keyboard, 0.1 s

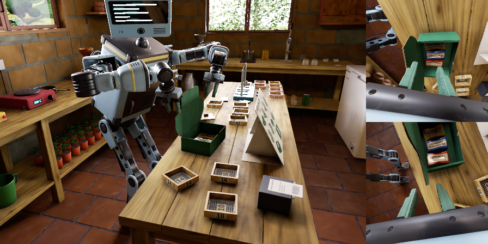R -50 399 1164, 17 92 34, 90 0 -44, 40. L 148 404 1449, -24 93 -28, 73 -2 -68, 40. Base. Camera 1406, -1 37 93, 100 2 0

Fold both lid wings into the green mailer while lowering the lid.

L> a8 r2 w17 q5
